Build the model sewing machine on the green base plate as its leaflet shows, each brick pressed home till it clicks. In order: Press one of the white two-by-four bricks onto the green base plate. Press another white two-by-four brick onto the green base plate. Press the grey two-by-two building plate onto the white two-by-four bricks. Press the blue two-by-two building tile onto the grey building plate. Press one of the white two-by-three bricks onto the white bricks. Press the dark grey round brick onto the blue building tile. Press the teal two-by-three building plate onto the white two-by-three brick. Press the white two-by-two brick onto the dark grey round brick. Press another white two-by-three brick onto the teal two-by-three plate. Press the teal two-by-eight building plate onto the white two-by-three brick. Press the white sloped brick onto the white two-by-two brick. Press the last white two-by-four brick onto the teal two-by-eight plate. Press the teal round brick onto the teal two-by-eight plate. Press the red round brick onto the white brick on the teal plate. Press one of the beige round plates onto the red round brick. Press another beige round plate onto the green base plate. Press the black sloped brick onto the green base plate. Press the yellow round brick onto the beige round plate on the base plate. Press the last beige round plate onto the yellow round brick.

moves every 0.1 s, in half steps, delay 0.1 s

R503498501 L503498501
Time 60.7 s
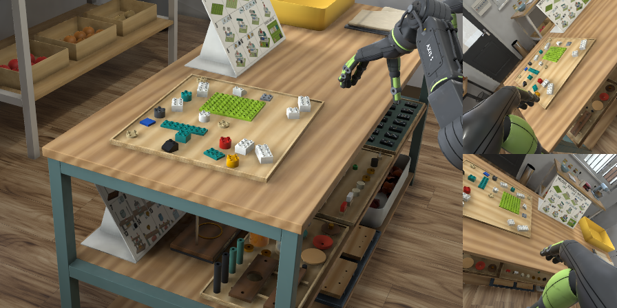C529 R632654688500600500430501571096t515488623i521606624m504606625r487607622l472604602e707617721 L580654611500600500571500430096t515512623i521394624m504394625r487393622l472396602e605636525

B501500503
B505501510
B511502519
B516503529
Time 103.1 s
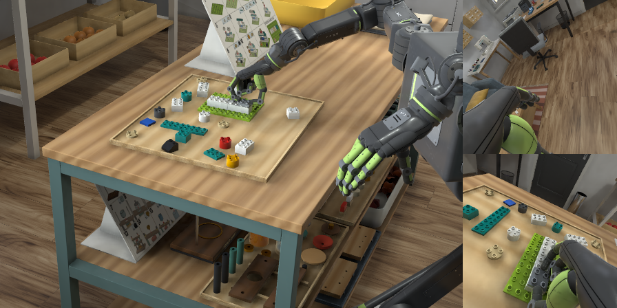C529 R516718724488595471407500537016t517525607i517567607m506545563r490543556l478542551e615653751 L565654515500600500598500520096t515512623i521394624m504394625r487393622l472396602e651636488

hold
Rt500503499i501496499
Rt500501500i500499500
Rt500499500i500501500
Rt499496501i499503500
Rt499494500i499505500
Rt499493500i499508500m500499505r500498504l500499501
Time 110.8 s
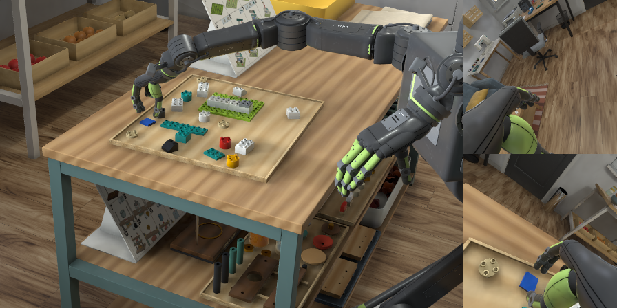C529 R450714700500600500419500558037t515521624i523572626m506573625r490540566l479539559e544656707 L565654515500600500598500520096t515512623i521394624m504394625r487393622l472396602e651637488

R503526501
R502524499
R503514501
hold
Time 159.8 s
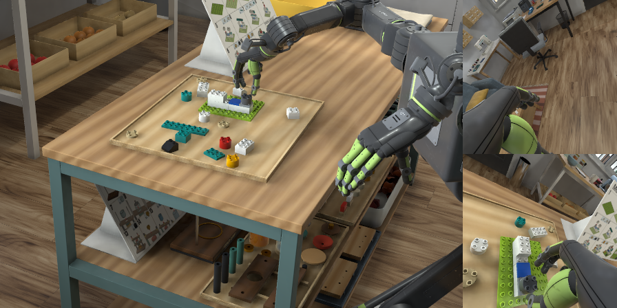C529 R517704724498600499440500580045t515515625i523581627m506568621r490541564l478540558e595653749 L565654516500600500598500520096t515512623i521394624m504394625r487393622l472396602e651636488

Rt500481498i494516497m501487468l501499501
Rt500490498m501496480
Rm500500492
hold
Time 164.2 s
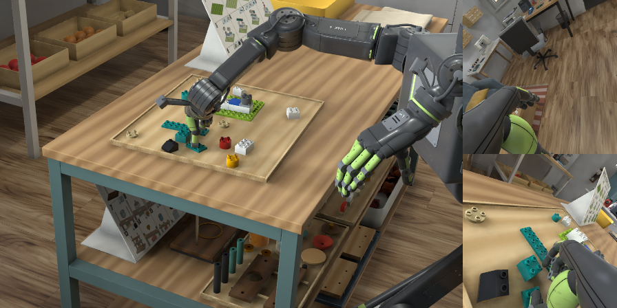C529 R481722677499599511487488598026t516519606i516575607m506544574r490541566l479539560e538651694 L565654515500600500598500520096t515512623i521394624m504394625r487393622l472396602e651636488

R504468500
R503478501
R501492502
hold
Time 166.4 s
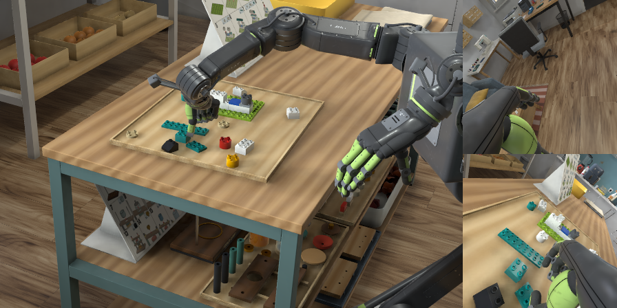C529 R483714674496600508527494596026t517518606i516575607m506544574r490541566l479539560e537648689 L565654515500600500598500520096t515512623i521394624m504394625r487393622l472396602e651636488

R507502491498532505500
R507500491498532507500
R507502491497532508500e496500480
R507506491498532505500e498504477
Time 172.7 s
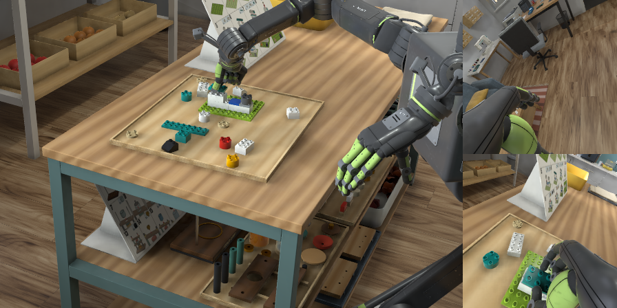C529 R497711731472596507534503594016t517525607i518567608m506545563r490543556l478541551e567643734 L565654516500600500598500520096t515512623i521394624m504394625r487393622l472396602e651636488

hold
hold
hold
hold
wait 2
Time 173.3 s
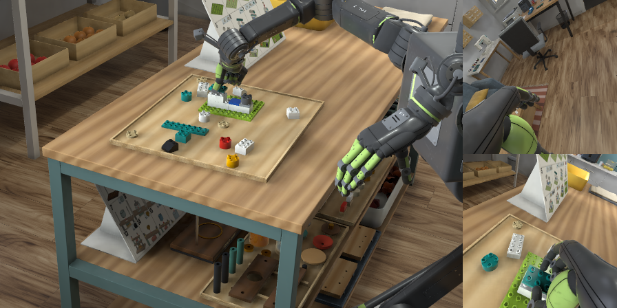C529 R497711732472596508534503594016t517525607i518567608m506545563r490543556l478541551e567643735 L565654515500600500598500520096t515512623i521394624m504394625r487393622l472396602e651636488

hold
R499498496500498500500
R500500494
R500502496
R499504498498500501500
hold
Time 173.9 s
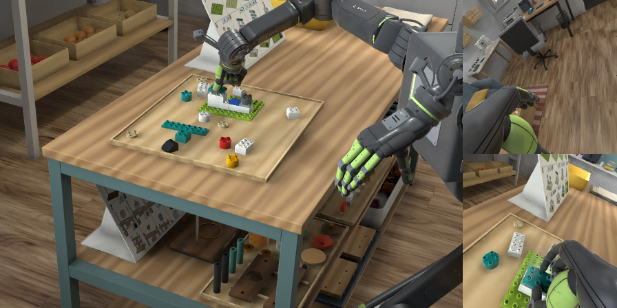C529 R496712731472596507534503594016t517525607i518567608m506545563r490543556l478541551e566643734 L565654515500600500598500520096t515512623i521394624m504394625r487393622l472396602e651636488

hold
hold
R503496501
hold
R503498501
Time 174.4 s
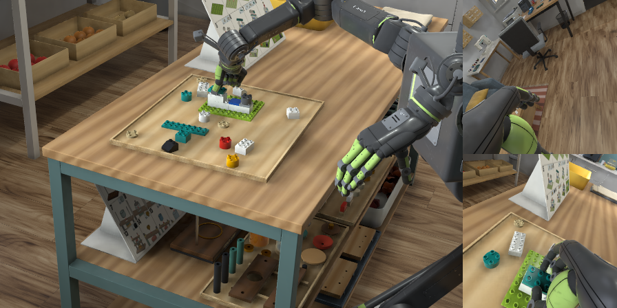C529 R496712731471596507534503594016t517525607i518567608m506545563r490543556l478541551e567643735 L565654515500600500598500520096t515512623i521394624m504394625r487393622l472396602e651636488

R501502502
hold
hold
hold
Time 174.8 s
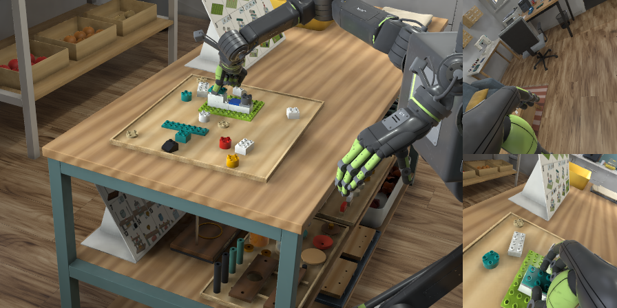C529 R496712732471596507534503594016t517525607i518567608m506545563r490543556l478541551e567643735 L565654515500600500598500520096t515512623i521394624m504394625r487393622l472396602e651636488

R501498497
R501500497500502500500t499504498i501495499
R502502499
R500504500
R500506500
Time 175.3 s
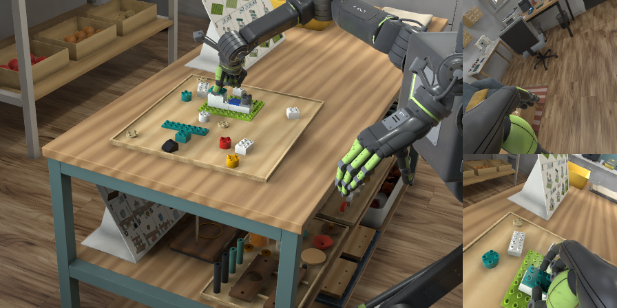C529 R497712731471596507534503594016t517525607i518567608m506545563r490543556l478541551e566643734 L565654515500600500598500520096t515512623i521394624m504394625r487393622l472396602e651636488

R500506500
R500506500
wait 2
Rt499502499i500497499
Rt500500501i500499500
Rt500498500i500502500
Rt500495500i500504500
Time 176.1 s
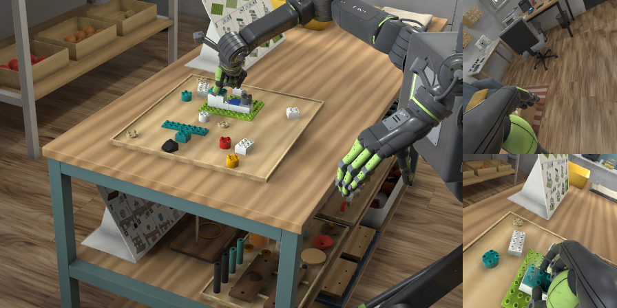C529 R496713731471595507535503594016t517525607i518567608m506545563r490543556l478541551e566644734 L565654515500600500598500520096t515512623i521394624m504394625r487393622l472396602e651636488

Rt499493500i499508500m500499503r500499502l500499501
R502500499t499495500m500499506r500497503l501497503
Ri499504500r500498506l500498505
Rm500500506r500499504
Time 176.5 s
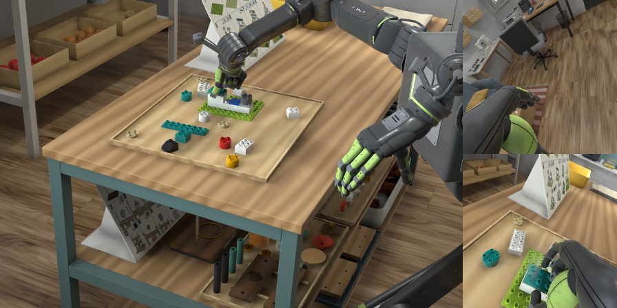C529 R496714731471596507534503594025t516519607i517574608m506544566r490541558l478540552e566644734 L565654516500600500598500520096t515512623i521394624m504394625r487393622l472396602e651636488

R500488500t500501500m500500506r500500503l500500502
R500472500r500500502l501500502
R506470515r500500502
R515484539m500500501r500500502
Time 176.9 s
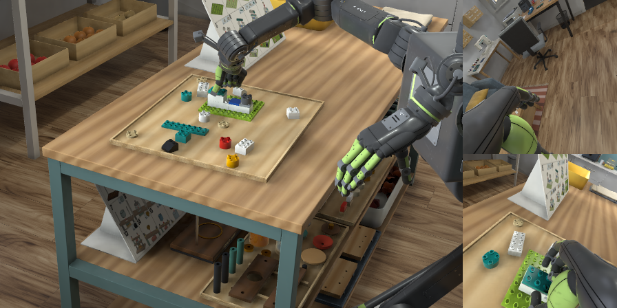C529 R496711731472596507534503594026t516519607i517575608m506543573r490540562l478539556e567643734 L565654515500600500598500520096t515512623i521394624m504394625r487393622l472396602e651636488

R516502541r500500502l500500502
R508514520r500500502
R501522504r500500502
R499528496l500500501
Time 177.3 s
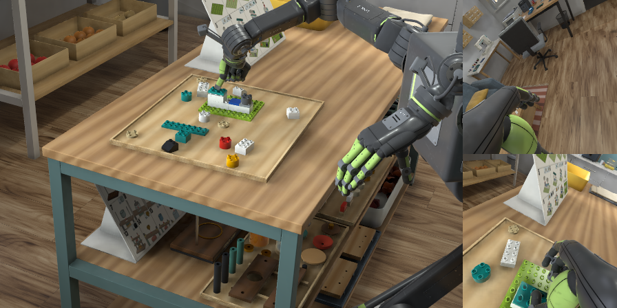C529 R499711738471596507534504594025t516519606i517575608m506543574r490540565l479539559e571645738 L565654516500600500598500520096t515512623i521394624m504394625r487393622l472396602e651636488

R501534497e492514497
R501534502t500497501e496522500
R500530504507502495500t499495502
R500526504518506491500t498494503
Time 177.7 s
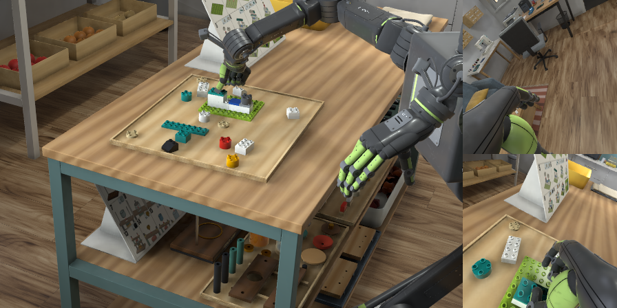C529 R499713737470595507534504594022t518523605i517575608m506543574r490540566l478539560e571647738 L566654515500600500598500520096t515512623i521394624m504394625r487393622l472396602e651636488

R497510503520506490500t498494503
R497486503512504491500t497494503
R493466498500500496500t497494502
R490452487489494504500t499498501
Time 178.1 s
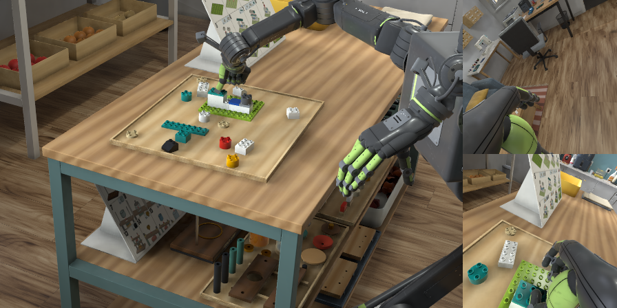C529 R499711737474595516537494593026t516518607i517575608m506543574r490540566l478539560e568646736 L565654515500600500598500520096t515512623i521394624m504394625r487393622l472396602e651636488

R495456483485494506500t501502499
R500466489491498504500
R501480497
hold
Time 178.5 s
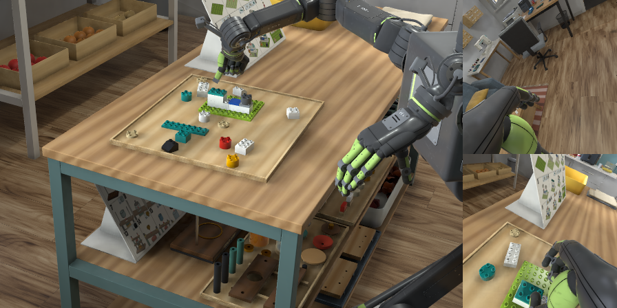C529 R498702734471596507534503594027t516518607i517575608m506543574r490540566l478539560e571644738 L565654515500600500598500520096t515512623i521394624m504394625r487393622l472396602e651636488

hold
Rt500501500
hold
Rt500500501i499501502m500500501
Rt501496508i500507510m499501512
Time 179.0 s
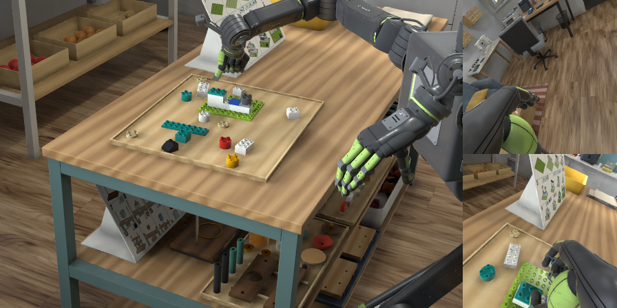C529 R498702735471596507534503594026t516519607i517575608m506543574r490540566l478539560e571644738 L565654516500600500598500520096t515512623i521394624m504394625r487393622l472396602e651636488

R500498500t501486515i502518516m498510532
Rt500476515i504525513m499538547
Rt497475508i506521506m501559537
Rt499483502i506510501m502544519
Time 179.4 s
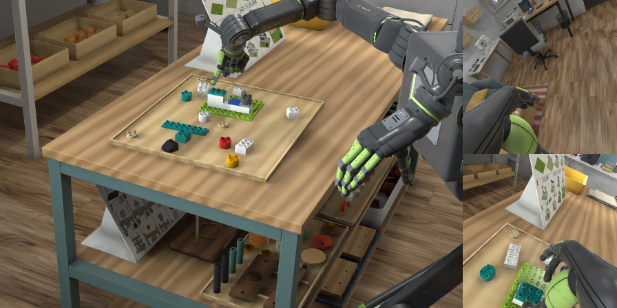C529 R498702735471596507534503594067t517500623i519599625m504564617r490540566l478539560e571644738 L565654516500600500598500520096t515512623i521394624m504394625r487393622l472396602e651636488

Rt499494500i504503500m502526502
Rt500498499i502501500m500511499
Rm500508499
R516500496499496498500t500511501i500489501m500489500
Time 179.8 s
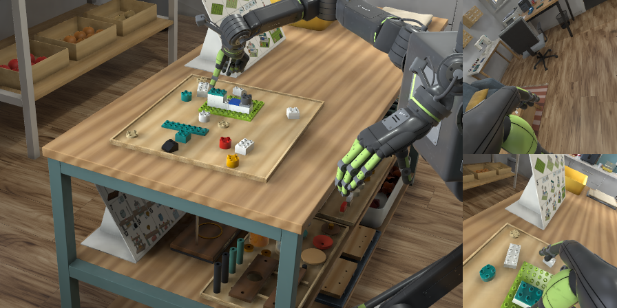C529 R498702735471596507534503594096t515489623i524606624m506604625r490540566l478539560e571644738 L565654515500600500598500520096t515512623i521394624m504394625r487393622l472396602e651636488

R543502490500492496500t500517501i500488501m500488500
R570502486499486492500t500516501i500487500m500489500
R589504480497480486500t500513500i500490500m500488500
R598506477498476484500t500514500i500488500m500488500
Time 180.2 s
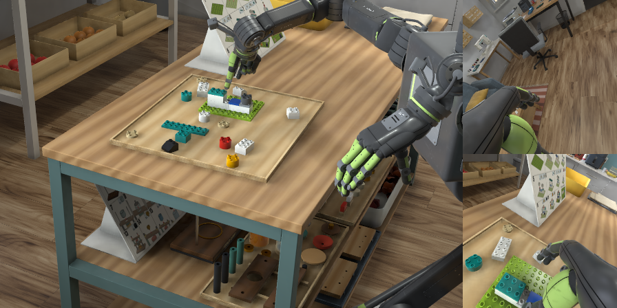C529 R509703732476597504526502596072t515505624i524591625m506592625r490540566l478539560e577646742 L565654515500600500598500520096t515512623i521394624m504394625r487393622l472396602e651636488

R600508476499472481500t500508500i500488500m500488500
R598508477499472481500t500505500i500489500
R598508475499472481500t500503500i500495500m500495500
R596510475501474480500i500496500m500495500
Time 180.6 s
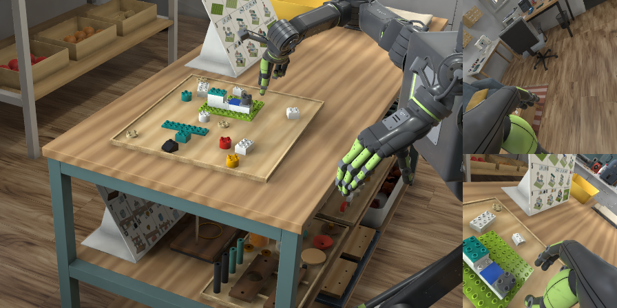C529 R531705726488599500506501600048t515515624i524577626m506579626r490540566l478539560e592652748 L565654516500600500598500520096t515512623i521394624m504394625r487393622l472396602e651636488

R594516476502476482500t500503500
R574524480501482487500t500504499i500496499m500497499r500500499
R544534487501490491500t500501500i500499500m500499500r499500500
R521532494500494496500i500501500r499500500
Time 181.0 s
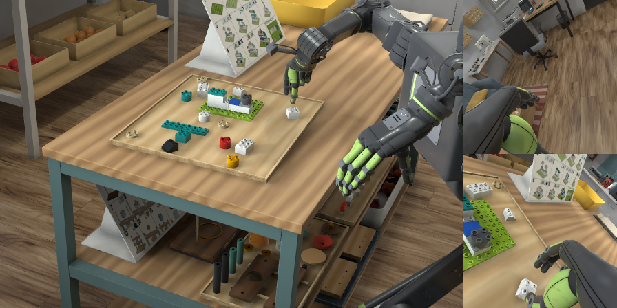C529 R549709722498600500490500600039t515519624i524573625m506574625r490540566l478539560e604656751 L565654516500600500598500520096t515512623i521394624m504394625r487393622l472396602e651636488

R506516498499498498500m500501500r500500501
R500502500
hold
hold
hold
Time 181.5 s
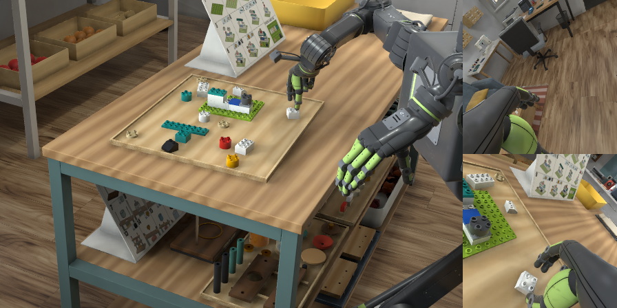C529 R551713721500600500489500599042t515518624i524575625m506575625r490540566l478539560e606656751 L565654516500600500598500520096t515512623i521394624m504394625r487393622l472396602e651636488

hold
R496500500
hold
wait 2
R499506498
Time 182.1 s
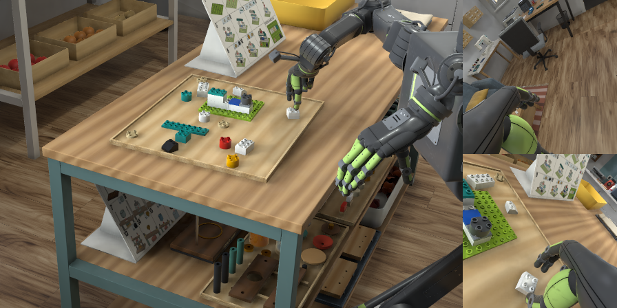C529 R551713721500600500489500599042t515518624i524575625m506575625r490540567l478539560e605656751 L565654516500600500598500520096t515512623i521394624m504394625r487393622l472396602e651636488

R497514499
R497522499
R499528498
R499526498
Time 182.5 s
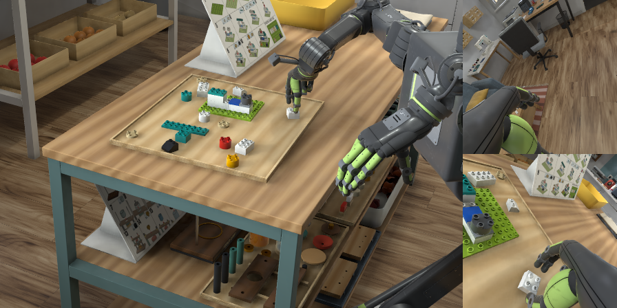C529 R551716721500600500489500599042t515518624i524575625m506575625r490540567l478539560e604656751 L565654516500600500598500520096t515512623i521394624m504394625r487393622l472396602e651636488

R500520500
R500510500
hold
hold
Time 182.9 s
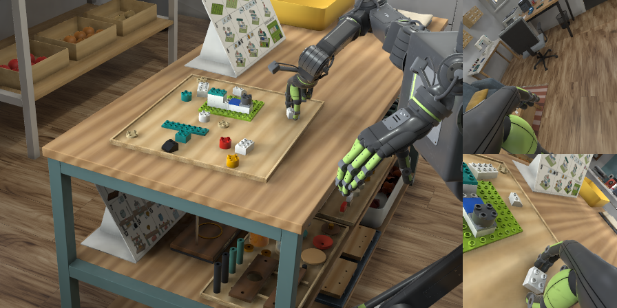C529 R551720721500600500489500599042t515518624i524575625m506575625r490540567l478539560e603656750 L565654516500600500598500520096t515512623i521394624m504394625r487393622l472396602e651636488

Rt500505500i500495500m500495500
hold
Rt500505500i500495500
Rt500504500i500495500m500495500
Rt500504500i500495500
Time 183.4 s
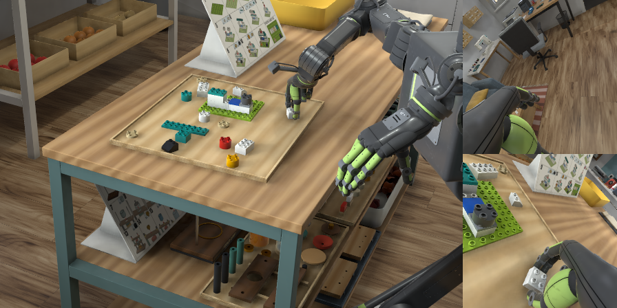C529 R551720721500600500489500599032t515523624i524570625m506570625r490540567l478539560e603656750 L565654516500600500598500520096t515512623i521394624m504394625r487393622l472396602e651636488

Rt500501500i500495500m500495500
Rt500506498i499498499m500498499r500500499
Rt501518495i499493498m500493497r500500497l501501498
Rt503530490i498488496m499489495
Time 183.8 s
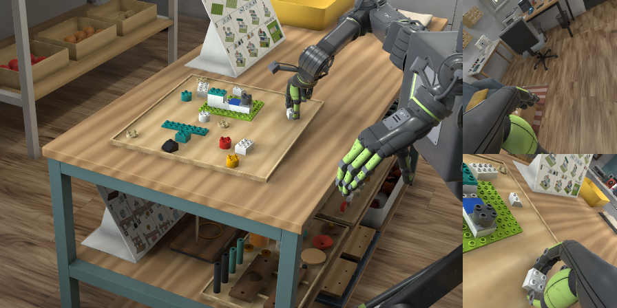C529 R551720721500600500489500599028t515524624i524567625m506567625r490540566l478539560e603656750 L565654516500600500598500520096t515512623i521394624m504394625r487393622l472396602e651636488

Rt503530489i498485495m499487494r500500497l501501497
Rt503530489i498484495m499486494r500500497
Rr500500497l500500498
R496494500m500486495r500500497l500500498
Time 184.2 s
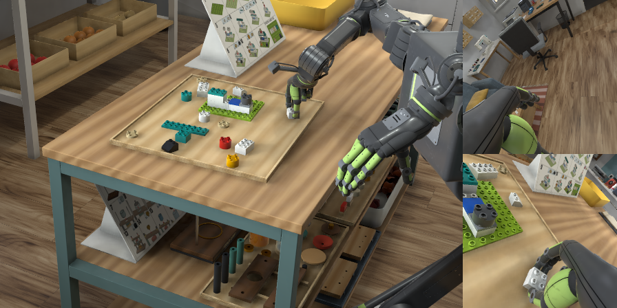C529 R551720721500600500489500599026t515527624i523567625m506567625r490540563l479540557e603656750 L565654516500600500598500520096t515512623i521394624m504394625r487393622l472396602e651636488

R484476502500504500500r500500497l500500498
R467458502500512500500
R443450503500522500500r500501497l500501498
R425452506500532500500
